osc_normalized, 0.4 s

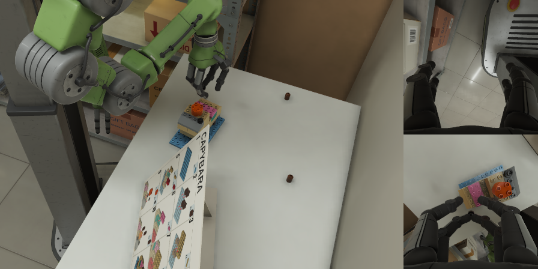R 312 -1 933, 8 -11 -99, -83 -56 0, 26, tips 18 -21 146, 18 21 147, -18 8 142, -18 -7 142. L -26 261 525, -8 13 -99, 0 -99 -13, 126, tips 18 74 147, 18 -74 147, -18 -74 147, -18 74 147. Base. Camera 172 -843 1815, 10 61 -79, 99 -8 6

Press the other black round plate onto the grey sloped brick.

[-0.129, -0.111, 0.113, -0.003, 0.000, -0.699, 0.58, 0.000, 0.000, 0.000, 0.000, 0.000, 0.000, 0.000, 0.000, 0.000, 0.000, 0.000, 0.000, 0.000, 0.000, 0.000, 0.000, 0.000, 0.000, -1.00, 0.000, 0.000, 0.000, 0.000, 0.000, 0.000, 0.000, 0.000, 0.000, 0.000, 0.000, 0.000, 0.000, 0.000, 0.000]
